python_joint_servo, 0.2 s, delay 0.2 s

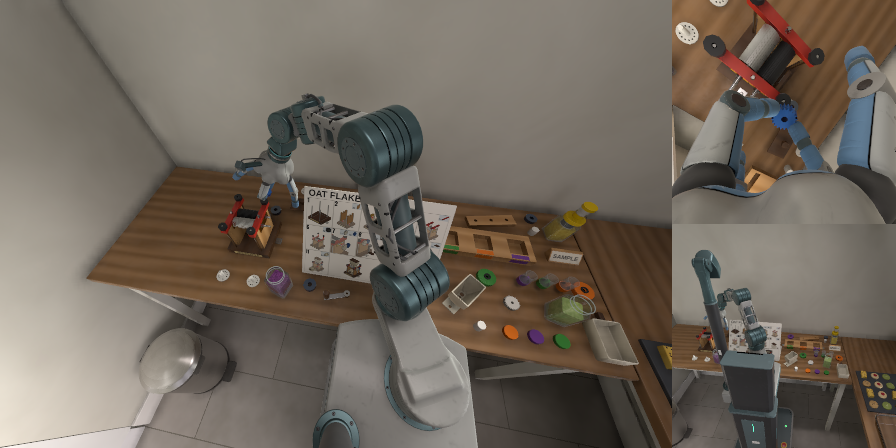R joints -24 -19 25 92 -25 43 67, 485 479 208, -1 42 -91, 100 -5 -3, 22, tips 0 -20 156, 97 0 156, 0 21 156, -98 0 156. Torso joints 586. Base. Head 10 55. Camera 11 176 767, 56 10 -82, 17 -98 0
arm.servo_j([-0.426, -0.328, 0.430, 1.614, -0.435, 0.747, 1.165])
arm.gripper.move(0.022)
arm.move_thumb(0.000, -0.020, 0.156)
arm.move_index(0.097, 0.000, 0.156)
arm.move_middle(0.000, 0.021, 0.156)
arm.move_ring(-0.098, 0.000, 0.156)
torso.move(0.586)
base.move(0.000, 0.000, 0.000)
head.move(0.175, 0.961)

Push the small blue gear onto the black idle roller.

arm.servo_j([-0.408, -0.351, 0.475, 1.691, -0.395, 0.624, 1.045])
arm.gripper.move(0.008)
arm.move_thumb(0.000, -0.009, 0.151)
arm.move_index(0.098, 0.000, 0.156)
arm.move_middle(0.000, 0.002, 0.147)
arm.move_ring(-0.097, 0.000, 0.156)
